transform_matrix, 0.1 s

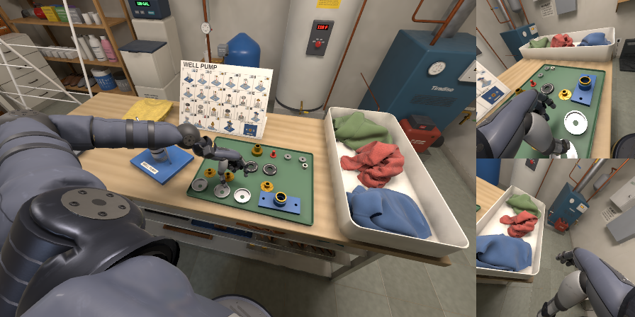R 517 -325 274, 0 0 -100, 100 0 0, 96, tips 15 -12 123, 21 106 124, 4 106 125, -13 107 122, -28 104 102. L 423 281 67, -14 -35 -93, -93 37 0, 45, tips 15 -6 125, 15 -88 126, 7 -44 74, -10 -40 66, -22 -39 60. Base. Head 36 47. Camera 115 47 585, 55 40 -73, 59 -81 0
right matrix: -0.001 1.000 -0.001 0.517 1.000 0.001 0.001 -0.325 0.001 -0.001 -1.000 0.274; gripper: 0.096; thumb: 0.015 -0.012 0.123; index: 0.021 0.106 0.124; middle: 0.004 0.106 0.125; ring: -0.013 0.107 0.122; little: -0.028 0.104 0.102
left matrix: -0.343 -0.928 -0.142 0.423 -0.859 0.372 -0.352 0.281 0.379 0.002 -0.925 0.067; gripper: 0.045; thumb: 0.015 -0.006 0.125; index: 0.015 -0.088 0.126; middle: 0.007 -0.044 0.074; ring: -0.010 -0.040 0.066; little: -0.022 -0.039 0.060
base: 0.000 0.000 0.000
head: 0.627 0.822

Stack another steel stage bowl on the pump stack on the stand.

right matrix: -0.001 1.000 -0.001 0.516 1.000 0.001 0.001 -0.325 0.001 -0.001 -1.000 0.274
left matrix: -0.366 -0.918 -0.151 0.424 -0.850 0.396 -0.347 0.273 0.378 0.002 -0.926 0.061; little: -0.021 -0.039 0.060
head: 0.626 0.822
